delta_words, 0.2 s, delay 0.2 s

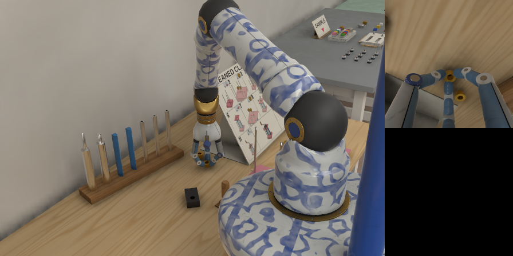R 12 763 1157, -1 100 0, -86 -1 52, 18, tips 0 -15 146, 17 9 146, -15 8 146. Base. Camera 785, -2 48 87, 100 5 0

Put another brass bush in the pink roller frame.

R right 4 up 53 near 6 tipaway 0 close 18t500504498i493497497m507497498 B500500500
